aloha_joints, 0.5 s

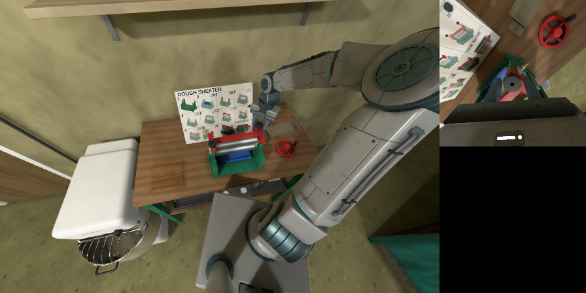R joints 31 26 50 113 -25 52 -128, 497 71 206, 0 0 -100, -35 -94 0, 48. Torso joints 586. Base. Head 11 56. Camera -7 164 735, 54 11 -83, 20 -98 0
[0.543, 0.451, 0.872, 1.979, -0.439, 0.906, -2.230, 0.43, 0.586, 0.000, 0.000, 0.000, 0.198, 0.983]

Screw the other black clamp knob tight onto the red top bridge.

[0.454, 0.408, 0.748, 1.983, -0.354, 0.876, -1.805, 0.30, 0.586, 0.000, 0.000, 0.000, 0.198, 0.983]
